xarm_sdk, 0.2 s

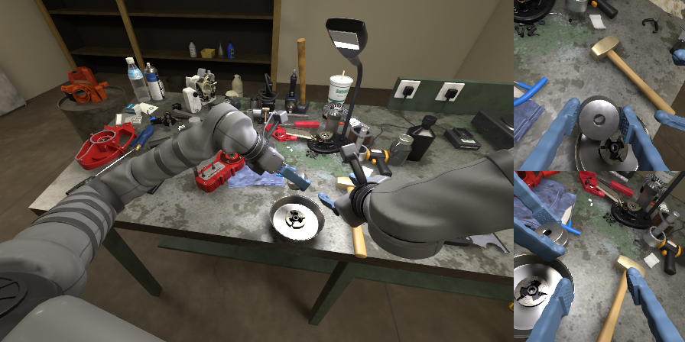R 498 -43 145, 74 21 -64, 58 -68 45, 72. L 529 67 120, 38 -57 -73, -70 -70 17, 52. Camera 98 28 532, 69 25 -68, 34 -94 0
right.set_servo_cartesian([497.6, -42.6, 145.4, 144.7, -38.5, 64.5])
right.set_gripper_position(493)
left.set_servo_cartesian([529.0, 67.2, 119.7, 166.5, -41.6, -36.0])
left.set_gripper_position(357)

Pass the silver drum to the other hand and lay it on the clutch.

right.set_servo_cartesian([511.2, -95.5, 145.0, 148.9, -35.8, 61.9])
right.set_gripper_position(514)
left.set_servo_cartesian([510.1, 59.8, 119.5, 172.1, -32.9, -37.7])
left.set_gripper_position(293)
